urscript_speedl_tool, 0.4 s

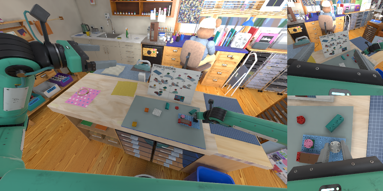R 407 625 408, 3 86 51, 100 0 -5, 30. L -145 145 357, 69 26 68, 66 17 -73, 110. Base. Camera 697, 0 70 71, 100 0 0

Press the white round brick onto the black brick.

speedl(in_tool([-0.001, -0.004, 0.000, 0.00, 0.00, 0.00]), a=5) # right
rq_move(207) # right
speedl(in_tool([0.000, 0.000, 0.000, 0.00, 0.00, 0.00]), a=5) # left
rq_move(0) # left
set_base([0.000, 0.000, 0.000])
